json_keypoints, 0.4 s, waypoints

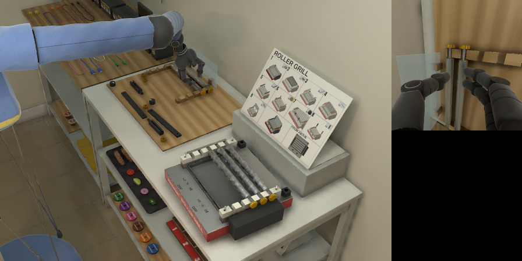R 1025 -57 959, 40 -3 -92, -91 11 -40, 26, tips 0 -25 176, 15 23 178, -15 24 178. Base. Camera -150 -1535 2160, 48 61 -63, 78 -62 0
{"arm": {"points": [977.1, -52.5, 1069.0, 1046.4, -59.1, 968.6, 1004.2, -54.1, 949.8], "thumb": [0.0, -25.5, 176.1], "index": [15.2, 23.5, 177.9], "middle": [-15.2, 23.6, 178.2]}, "base": [0.0, 0.0, 0.000]}

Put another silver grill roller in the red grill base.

{"arm": {"points": [986.3, 36.1, 1066.0, 1055.5, 28.7, 965.6, 1013.3, 33.5, 946.8], "thumb": [0.0, -25.7, 176.2], "index": [15.2, 22.7, 177.8], "middle": [-15.2, 23.7, 178.1]}, "base": [0.0, -0.1, -0.001]}
